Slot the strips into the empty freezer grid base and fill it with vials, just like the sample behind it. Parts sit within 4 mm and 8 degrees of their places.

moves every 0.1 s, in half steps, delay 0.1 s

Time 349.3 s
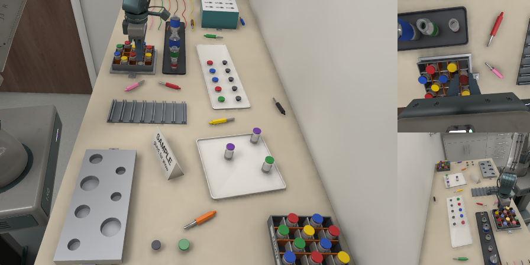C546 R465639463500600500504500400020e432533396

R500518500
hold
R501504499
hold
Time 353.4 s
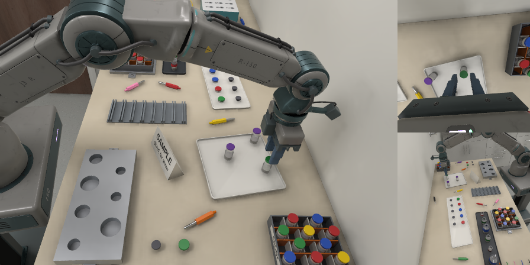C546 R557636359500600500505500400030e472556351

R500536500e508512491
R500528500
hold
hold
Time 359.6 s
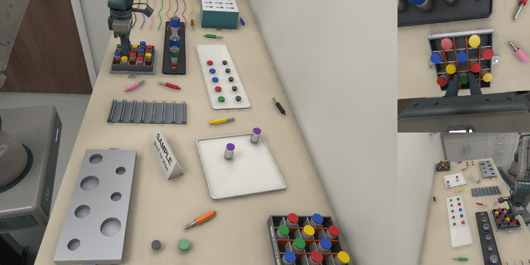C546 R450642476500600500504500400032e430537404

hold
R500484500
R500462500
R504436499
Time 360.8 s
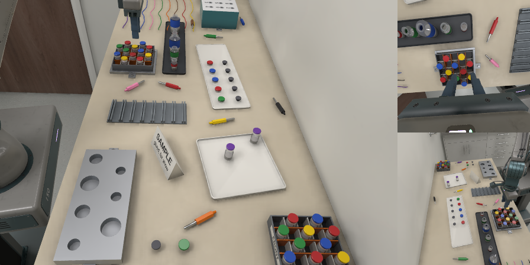C546 R463620468499600500504500400032e429530393

hold
hold
hold
hold
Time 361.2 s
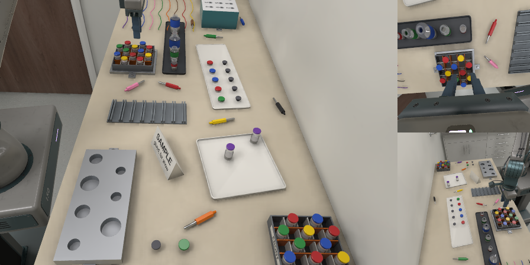C546 R463620468499600500504500400032e429530393

hold
hold
hold
hold
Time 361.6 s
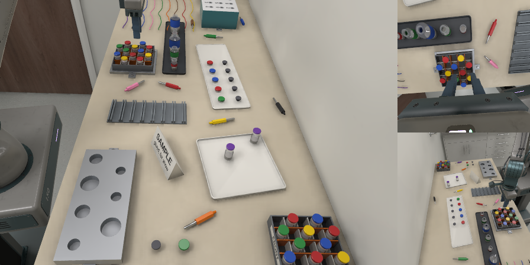C546 R463620468499600500504500400032e429530393

done
